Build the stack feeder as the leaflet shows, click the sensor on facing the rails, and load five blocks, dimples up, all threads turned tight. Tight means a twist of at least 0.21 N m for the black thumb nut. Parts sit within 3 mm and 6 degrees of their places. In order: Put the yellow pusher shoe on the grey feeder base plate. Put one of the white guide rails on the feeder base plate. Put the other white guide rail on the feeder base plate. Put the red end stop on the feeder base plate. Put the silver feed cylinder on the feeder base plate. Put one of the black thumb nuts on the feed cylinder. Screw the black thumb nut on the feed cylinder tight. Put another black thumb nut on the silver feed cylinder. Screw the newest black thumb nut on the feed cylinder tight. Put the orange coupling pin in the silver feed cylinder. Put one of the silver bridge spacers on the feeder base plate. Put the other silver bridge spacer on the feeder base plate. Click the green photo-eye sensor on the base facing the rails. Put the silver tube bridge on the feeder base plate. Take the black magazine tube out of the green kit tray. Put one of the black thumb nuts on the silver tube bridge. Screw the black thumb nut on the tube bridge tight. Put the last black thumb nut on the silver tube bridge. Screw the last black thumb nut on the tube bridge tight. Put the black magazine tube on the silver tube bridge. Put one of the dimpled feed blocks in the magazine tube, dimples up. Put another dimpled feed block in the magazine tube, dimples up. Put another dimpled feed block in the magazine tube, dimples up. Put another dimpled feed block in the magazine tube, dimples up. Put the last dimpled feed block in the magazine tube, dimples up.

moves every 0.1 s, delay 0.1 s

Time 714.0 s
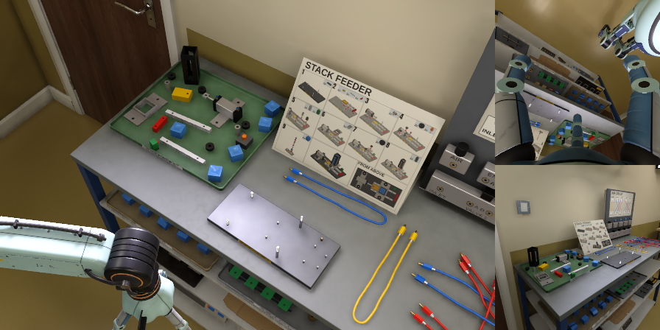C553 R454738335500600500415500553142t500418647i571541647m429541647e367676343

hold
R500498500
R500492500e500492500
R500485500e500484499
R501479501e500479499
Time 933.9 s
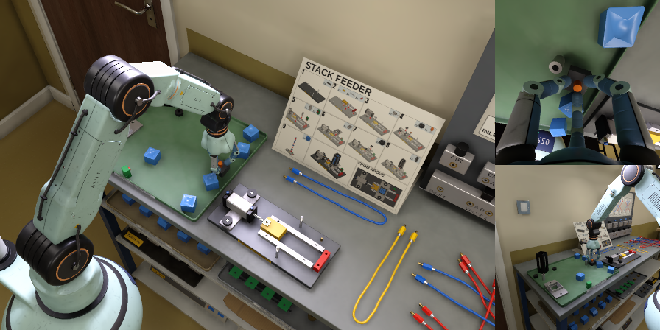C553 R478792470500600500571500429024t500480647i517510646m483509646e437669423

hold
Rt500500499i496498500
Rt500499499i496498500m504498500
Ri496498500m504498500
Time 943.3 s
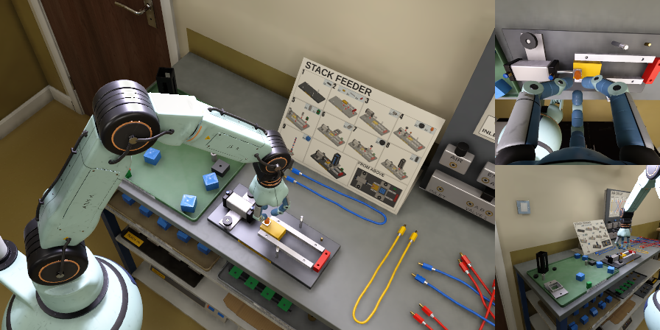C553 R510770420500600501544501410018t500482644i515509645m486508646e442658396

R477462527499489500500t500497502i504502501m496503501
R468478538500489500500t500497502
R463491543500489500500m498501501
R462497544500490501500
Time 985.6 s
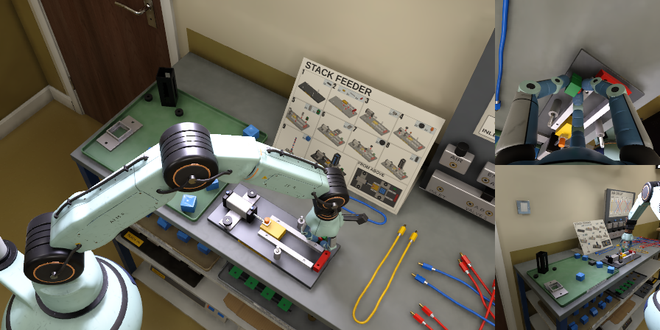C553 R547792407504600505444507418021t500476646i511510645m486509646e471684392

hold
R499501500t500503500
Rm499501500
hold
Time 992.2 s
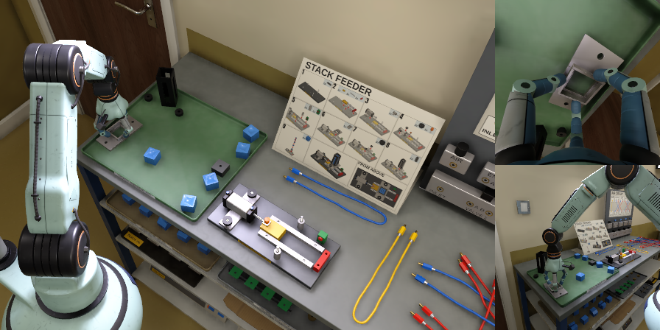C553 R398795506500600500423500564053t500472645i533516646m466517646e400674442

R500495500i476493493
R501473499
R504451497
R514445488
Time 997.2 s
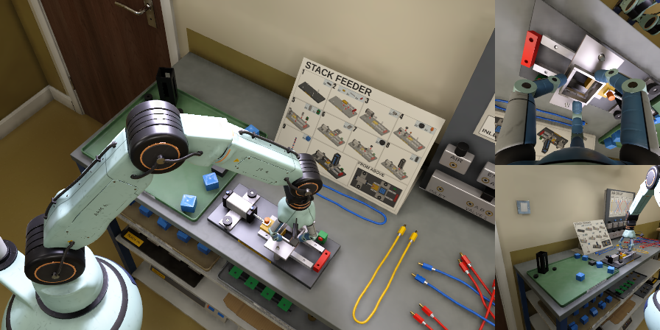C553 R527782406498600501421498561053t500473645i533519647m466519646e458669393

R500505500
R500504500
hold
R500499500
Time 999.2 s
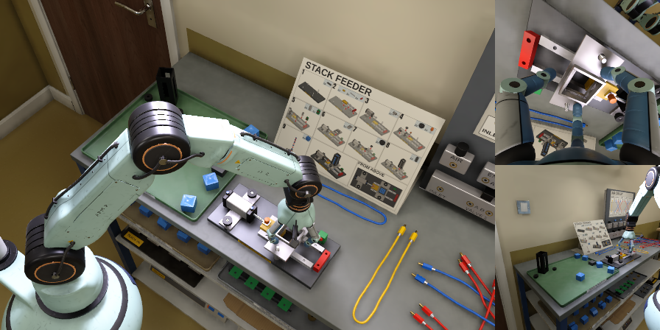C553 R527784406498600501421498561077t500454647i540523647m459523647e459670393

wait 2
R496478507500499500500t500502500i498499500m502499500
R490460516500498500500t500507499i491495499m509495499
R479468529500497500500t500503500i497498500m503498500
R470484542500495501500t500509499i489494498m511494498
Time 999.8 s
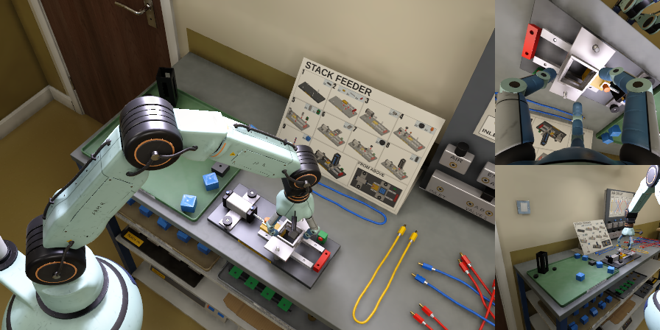C553 R525775410498600501420498560071t500457647i538521647m462522647e454666393

R467493548500494501500t500499500i501501500m499501500
R467494549500494500500
R467494548500495500500
R467494548501495500500
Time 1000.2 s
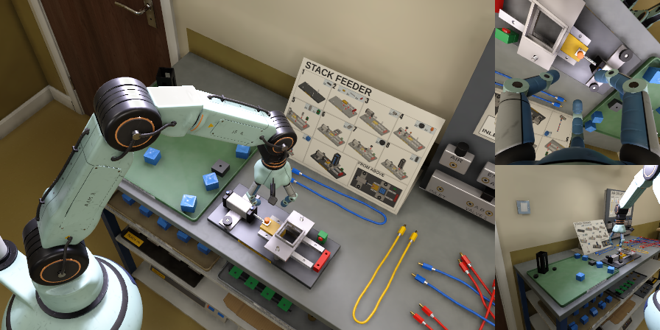C553 R509770432498600500415499552065t500459646i535520646m465520646e442661402

R468494548501495500500
R467494549501494501500
R467495548500494501500
R467494548500495500500
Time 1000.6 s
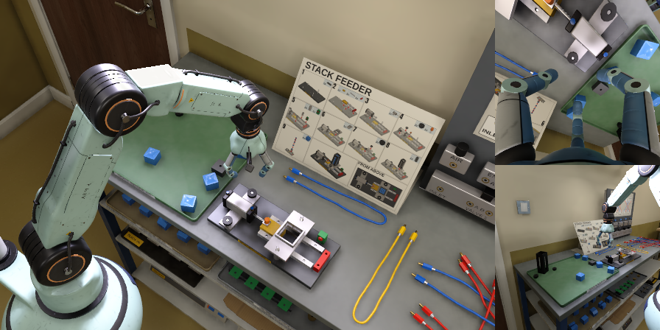C553 R495767454498600500411498545067t500458646i536521646m464521646e435660409

R467494548501495500500
R467494549501494500500
R467495548501494501500
R467495548501495501500
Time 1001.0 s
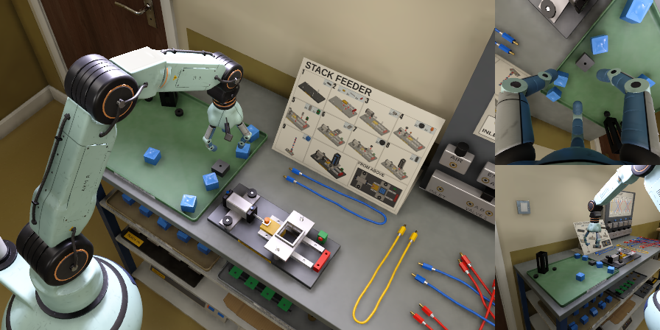C553 R482765472499600500408499538067t500458646i536521646m464521646e431661415

R467494548500495500500
R467494548500494500500
R466494549501494500500
R466494549501495500500
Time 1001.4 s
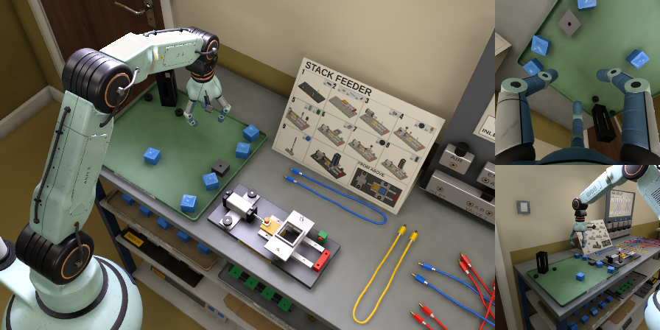C553 R468762494499600499405499530067t500458646i536521646m464521646e427665425

R468495547501495500500
R467495548501494501500
R467494549500494501500
R467494549500495500500
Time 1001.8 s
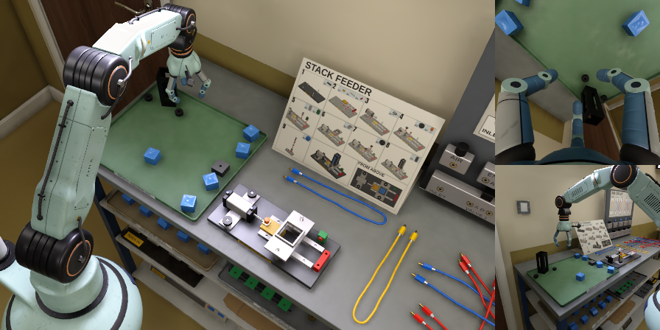C553 R453760515499600500402499522067t500458646i536521646m464521646e422674437

R468495547501495500500
R470496544501495500500
R477501533501497500500
R485507522502498500500
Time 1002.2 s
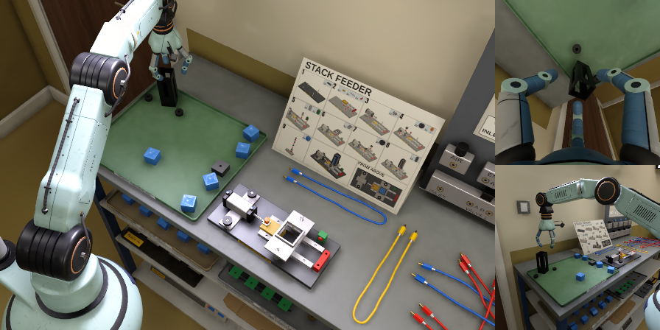C553 R439757536500600499401500514067t500458646i536521646m464521646e417691452

R493505511
hold
hold
hold
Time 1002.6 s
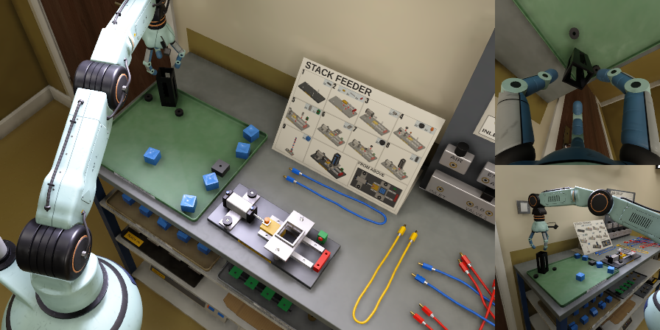C553 R435759542500600501401500512067t500458646i536521646m464521646e415699457

hold
R500508501
R500516502499499500500
R500521501
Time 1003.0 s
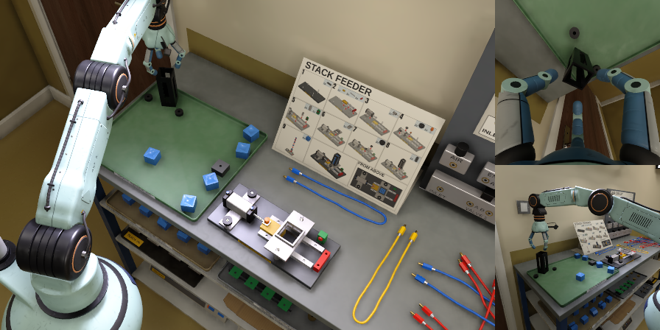C553 R435761542500600501401500512067t500458646i536521646m464521646e415700457

R500523501
R500518500
R500510500
R500503500
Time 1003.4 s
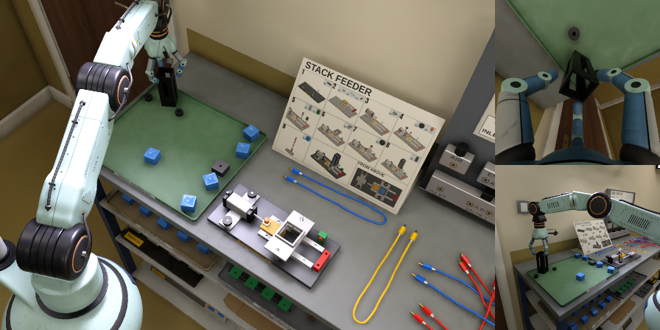C553 R435769542500600500401500511067t500458646i536521646m464521646e415701458

hold
hold
Rt500505500i495497500m505497500
Rt500511500i490494500m510494500
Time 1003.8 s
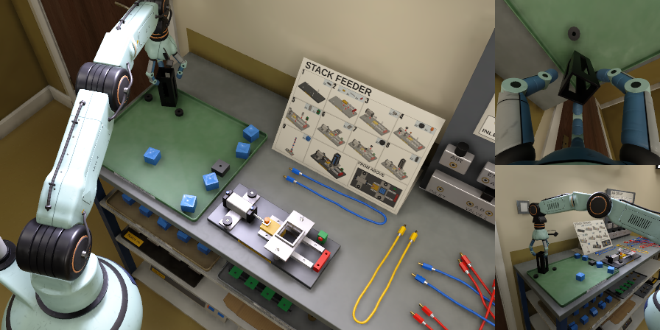C553 R435770542500600500401500511067t500458646i536521646m464521646e415701458

Rt500511500i490494500m510494500
Rt500511500i490494500m510494500
Rt500511500i501502500m499501500
R501501500t500501500i497500499m503499499
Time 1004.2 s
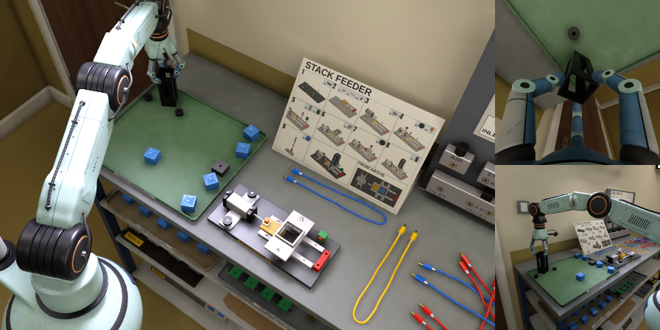C553 R434770542500600500401500511049t500470647i530516647m470517648e415701458

Rt500504498i489494496m512494496
Rt500507496i480489492m520489492
Rt500512495i477488491m524489491
Rt500512495i478490491m523490491
hold
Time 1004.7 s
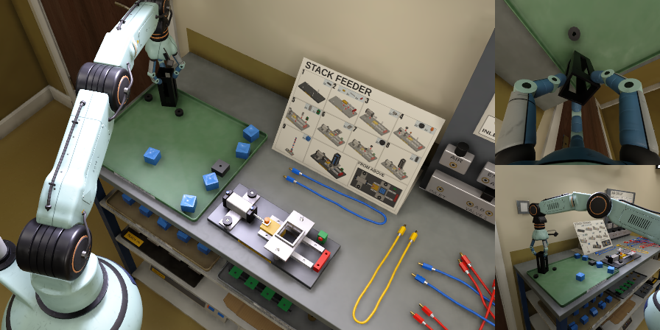C553 R435770542500600500401500511046t500473646i529514646m471515646e415701458

Rm522491492
Ri478491492
R498497498m523492492
R490487486
R481477471
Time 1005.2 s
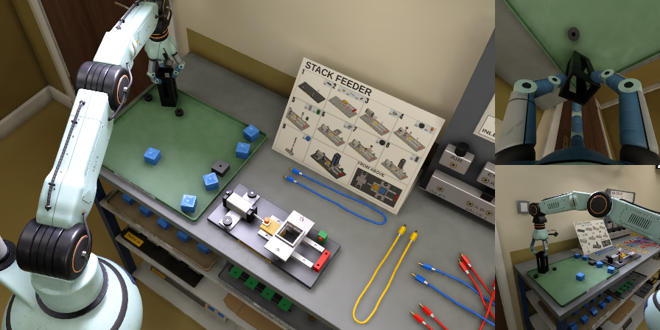C553 R433768540500600500401500512045t500473645i529514646m471515647e414696455

R472481458i477492491
R469493452
R474503460
R482508472
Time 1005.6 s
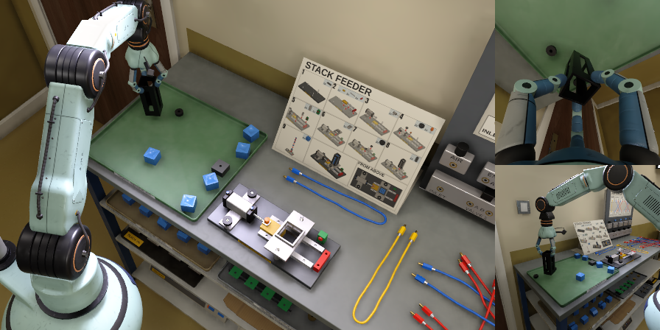C553 R421764522500600501401500512045t500473645i529515646m471516647e409673440

R491507486
hold
hold
hold
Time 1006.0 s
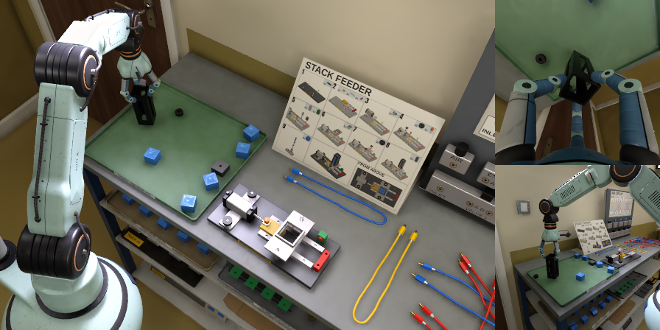C553 R419766518500600500401500511045t500473645i529515646m471516647e408670438

R500501500i476493491m524492491
R500502500
R500504500
R501505500
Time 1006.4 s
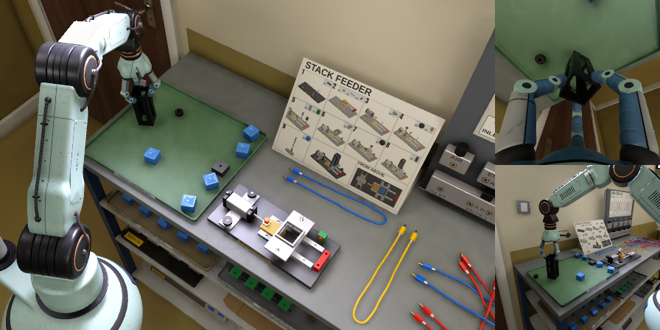C553 R419767519500600500401500511045t500474645i529515646m471516647e408671438

R500505500t500510496m523493491
R500505500
R500506499
R500506499
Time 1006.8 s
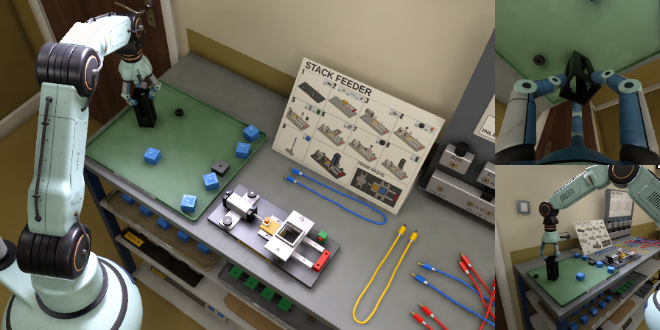C553 R419770518500600500401500511045t500474645i529516646m471516647e408672439

R500505500
R500499500
hold
hold
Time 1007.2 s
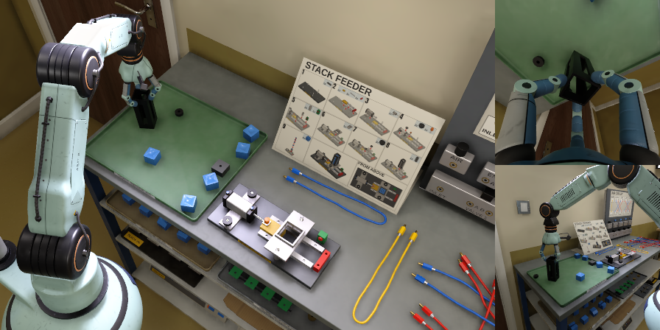C553 R419770518500600500401500511045t500474645i529516646m471516646e408672439

Rt500509497i476493491m524494491
R500500500
hold
Rt500506498i483494494m518493494
Rt500502500i494498499m506498499
Rt500499500i501501500m499501500
Rt500497500i502502500m497502500
Rt500495500i504503500m496503500
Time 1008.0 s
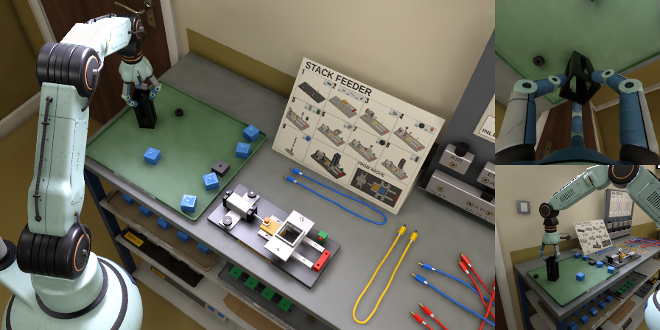C553 R419770518500600500401500511048t500473646i530516647m470516647e408672439

Rt500488501i507505500m493505500
Rt500489501i505504500m495504500
Ri502502500m498501500
Rm501500500
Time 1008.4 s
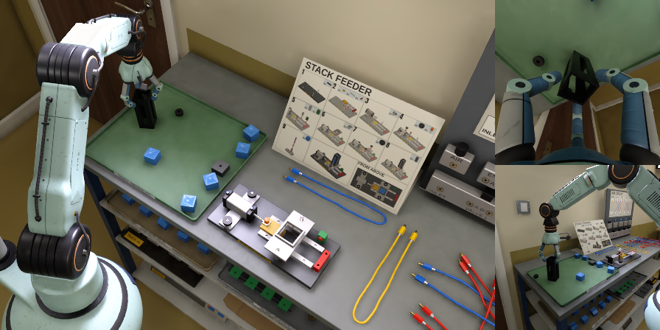C553 R419770518500600500401500511064t500462646i536520647m464521647e408672439

hold
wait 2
R508480503t500512500i490494500m510494500
R518464507500501500500m511494500
R534474512500503500500t500511500i489494500m511494500
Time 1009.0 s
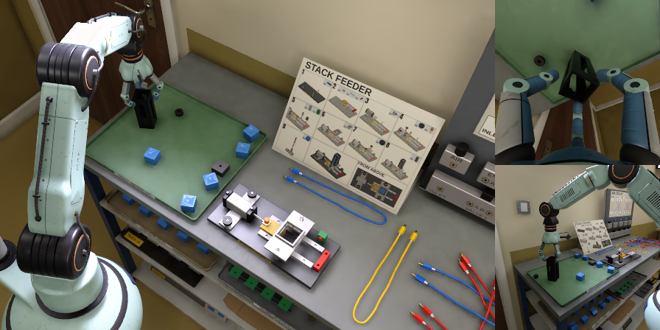C553 R420767519500600500401500511062t500462647i534519647m466520647e408671439

R546496517499503500500t500504499i494497498m506497498
R545518517499503500500t500502500i497498500m503498500
R536535514500503499500t500505499i494497498m506496498
R521545508501503499500t500501501i500500501m500500501
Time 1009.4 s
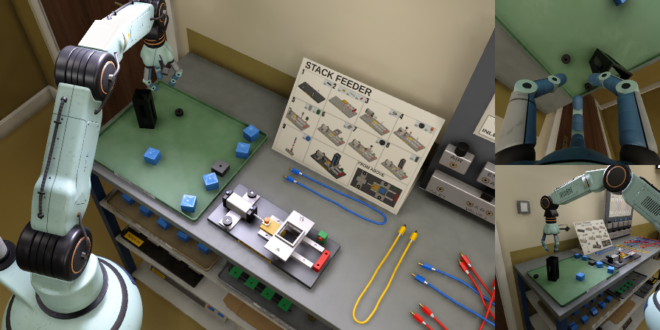C553 R437763525499600499401499516039t500472646i524514646m477514646e416679444

R509549503501503499500t500505499i494497498m506496498
R502543500500503499500t500498501i502501501m498501501
R500535500t500498500
R500520500
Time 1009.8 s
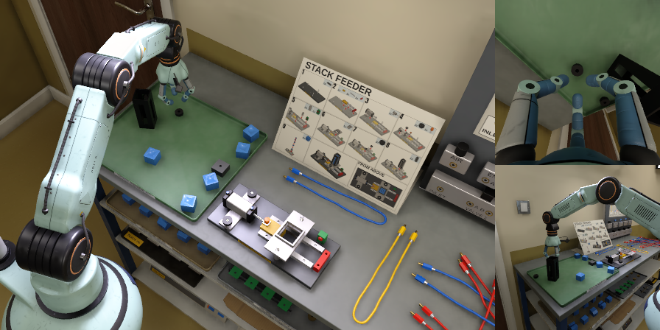C553 R443783527500600499402500520031t500476646i520512645m480511645e420688450

R500506500501500500500
hold
hold
hold
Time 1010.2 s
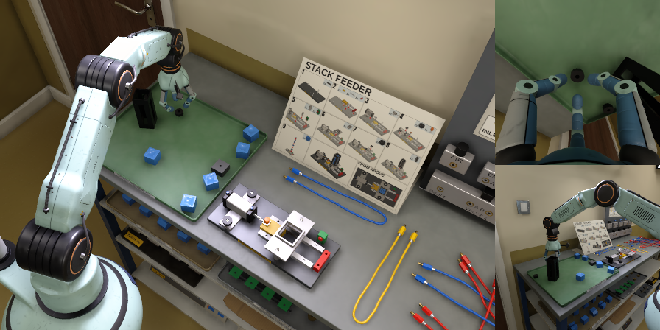C553 R443788527500600500402500521037t500473646i523513646m477513647e420690451

R500507500
R500515500
R500518500
R500517500
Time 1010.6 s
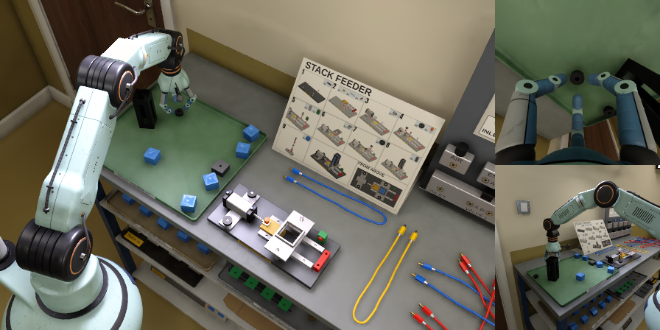C553 R443792527500600500402500521037t500473646i523513646m477513647e420692452

R500512500
R500508500
R500504500
hold
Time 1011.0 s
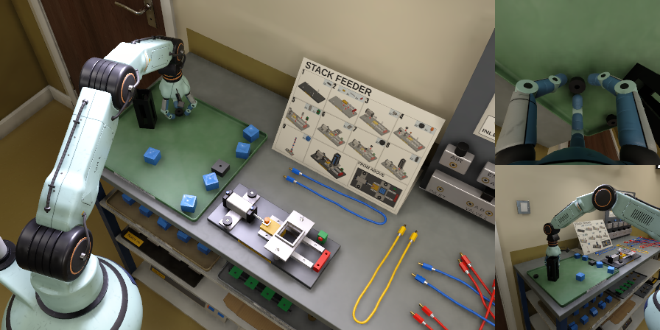C553 R443797527500600500402500521037t500473646i523513646m477513647e421694453

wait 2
Rt500505500i496498500m504498500
hold
Rt500505500i496498500m505497500
Rt500505500i496497500m505497500
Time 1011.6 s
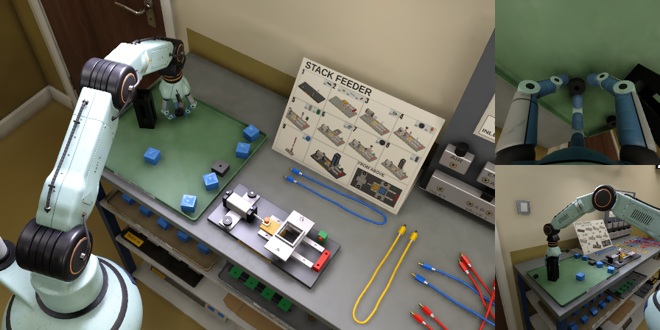C553 R443797527500600500402500521030t500477646i520512646m480511647e421694453

Rt500505500i496497500m505497500
Rt500505500i496497500m505497500
Rt500502499i497498498m503498498
Rt500506497i492495496m509495495
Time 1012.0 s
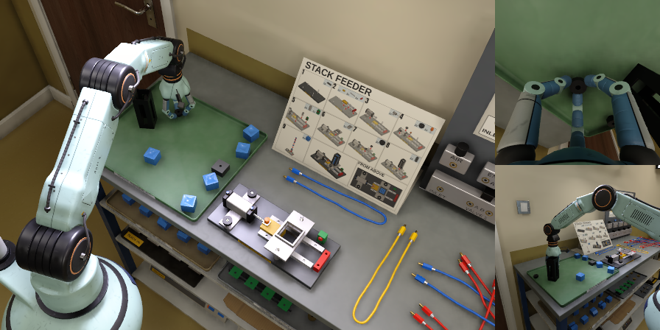C553 R443797527500600500402500521023t500481647i518510647m483510648e421694453

Rt500510495i487493493m513492492
Rt500511495i486493493m514492493
Rm513493493
hold
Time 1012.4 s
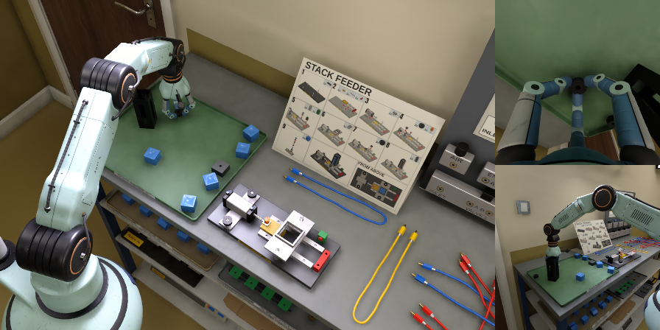C553 R443797527500600500402500521021t500482646i517510646m484509646e421694453

Ri487492493
hold
hold
R506478493500502500500
R513459485500504500500
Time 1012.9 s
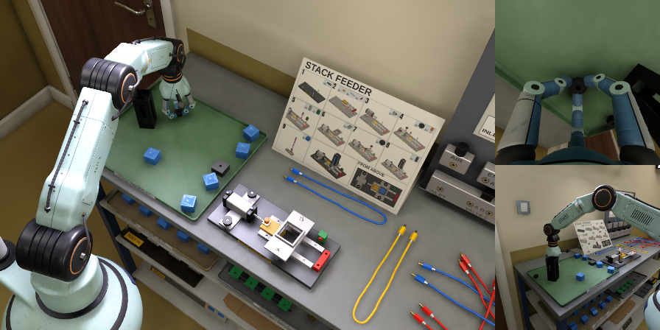C553 R443796527500600499402500521021t500482646i517510646m485509646e421694453

R524467471500507500500
R534486459499510500500
R539494455499512501500
R538495455500512500500
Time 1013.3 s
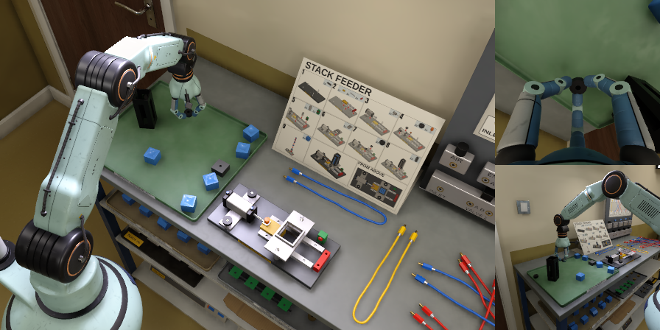C553 R457784510500600500406500535021t500482646i517510646m485509646e426679440

R538496455499512500500
R539495454499512500500
R538496455499511500500
R538496454499511500500
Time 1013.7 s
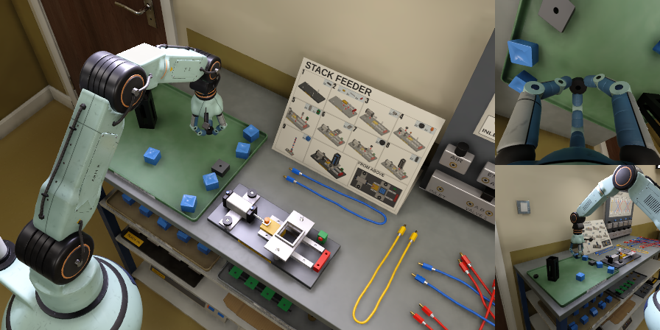C553 R472782493500600500413500550021t500482646i517510646m485509646e432673432

R539495454500512499500
R539495455500512499500
R538496454499512500500
R538496455499512500500
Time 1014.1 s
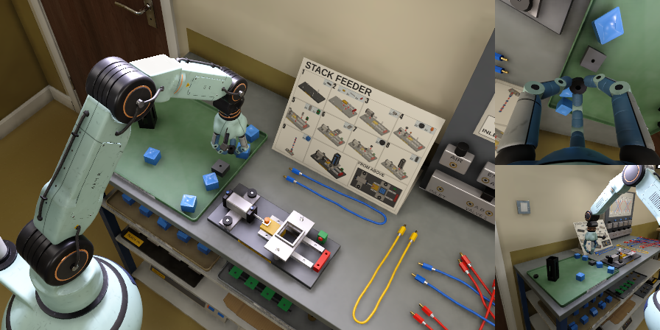C553 R489780472500600500424500564021t500482646i517510646m485509646e438669422

R539495455499512500500m513494494
R539495455499512500500
R539496454499512499500
R538496454499511499500
